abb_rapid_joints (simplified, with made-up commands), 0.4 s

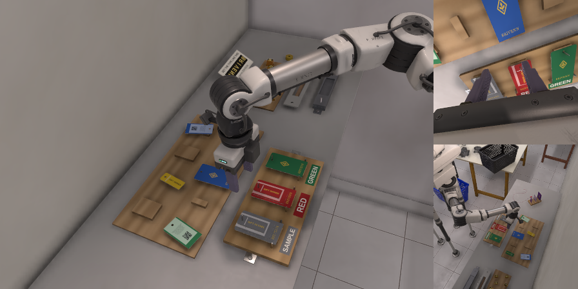R joints 38 106 -95 97 -74 88 -126, 746 84 75, -5 -6 -100, 5 -100 5, 56. Torso joints 610. Camera 463 538 689, 44 -58 -69, -82 -56 -5
MoveAbsJ [38.1,106.1,-95.2,96.8,-73.6,87.5,-125.9], v10, fine, tool0;
g_MoveTo 56.2;
Set_torso [610.2];

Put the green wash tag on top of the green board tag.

MoveAbsJ [26.7,107.2,-98.2,96.5,-87.0,77.1,-107.7], v300, fine, tool0;
